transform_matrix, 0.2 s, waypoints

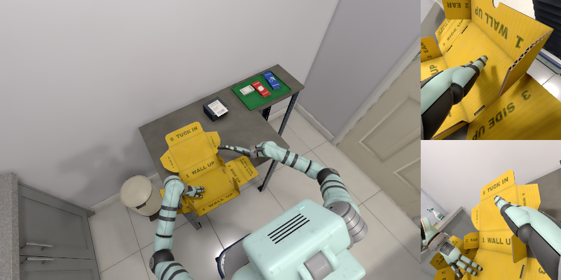R 509 -98 946, -23 97 -13, 97 21 -9, 25, tips 46 87 62, 23 121 81, 4 128 85. L 481 150 822, 0 33 -94, -3 94 33, 25, tips 47 -87 62, 23 -120 81, 3 -129 85. Base. Camera 132 133 1852, 49 -20 -85, -48 -88 -7
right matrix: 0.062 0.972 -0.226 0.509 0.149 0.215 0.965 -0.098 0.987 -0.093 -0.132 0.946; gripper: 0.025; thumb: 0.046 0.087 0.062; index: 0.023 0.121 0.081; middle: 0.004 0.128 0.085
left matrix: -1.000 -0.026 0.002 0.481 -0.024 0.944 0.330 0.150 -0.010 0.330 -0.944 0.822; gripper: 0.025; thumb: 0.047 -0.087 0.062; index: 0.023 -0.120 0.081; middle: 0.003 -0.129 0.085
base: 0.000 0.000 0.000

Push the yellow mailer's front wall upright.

right matrix: 0.155 0.977 -0.149 0.520 0.042 0.144 0.989 -0.108 0.987 -0.160 -0.019 0.948; thumb: 0.047 0.087 0.062
left matrix: -1.000 -0.021 -0.009 0.481 -0.023 0.925 0.378 0.153 0.001 0.378 -0.926 0.815; gripper: 0.010; thumb: 0.047 -0.088 0.062; index: 0.023 -0.121 0.081; middle: 0.005 -0.115 0.098
